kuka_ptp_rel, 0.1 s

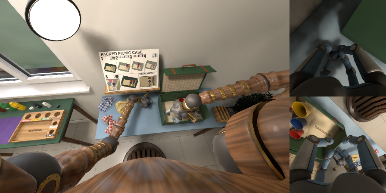R joints 69 96 -137 147 42 -54 10, 371 -280 268, 14 10 -98, 15 98 12, 46, tips 0 -33 179, 32 0 179, 0 33 179, -32 0 178. L joints -9 11 -17 76 40 -61 92, 618 -148 41, 16 -66 -73, -25 -75 61, 2, tips 0 13 178, 13 1 178, -1 -9 175, -13 2 178. Torso joints 556. Base. Camera 104 -12 1007, 53 -7 -84, -13 -99 0

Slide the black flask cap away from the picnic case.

R: GRIP(45.6)
L: PTP_REL {A1 0.07, A2 -1.06, A3 0.03, A4 1.33, A5 -0.40, A6 -0.26, A7 0.19}
L: GRIP(0.8)
